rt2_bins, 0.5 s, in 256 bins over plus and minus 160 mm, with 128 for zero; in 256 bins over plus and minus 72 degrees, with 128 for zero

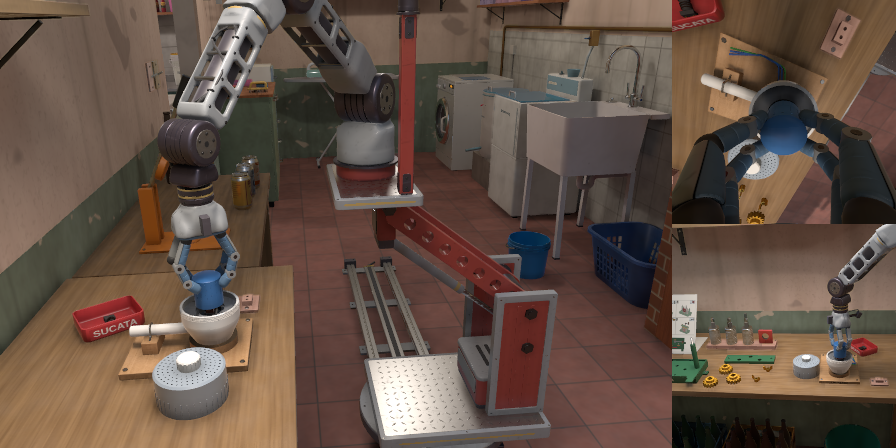R 568 514 146, 0 0 -100, -92 -39 0, 32, tips 19 -24 146, 18 24 146, -18 23 146, -18 -23 146. Camera 391 1418 577, -6 -93 -35, -100 8 -3

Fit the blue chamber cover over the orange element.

0 129 129 123 128 128 128 221 128 128 128 128 128 128 128 128 128 128 128 128
